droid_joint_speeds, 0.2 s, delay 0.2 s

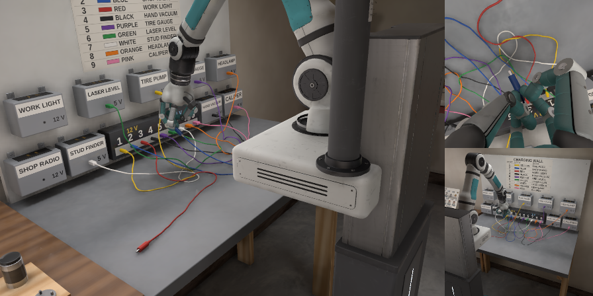R joints 2 17 121 6 29 -21, 561 -2 165, 23 4 -97, 94 23 24, 14, tips 0 28 99, 25 -8 108, 9 2 141, -8 -1 138, -25 -8 109. Torso joints 752. Base. Camera -283 769 526, 60 -71 -36, -78 -63 -5

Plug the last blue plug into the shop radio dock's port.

[-0.16, 0.02, -0.02, -0.18, -0.01, -0.21, 1.00, 0.000, 0.000, 0.000, 0.000, 0.000, 0.000, 0.000, 0.000, 0.000, 0.000, 0.000, 0.000, 0.000, 0.000, 0.000, 0.000, 0.000, 0.000, 0.00]
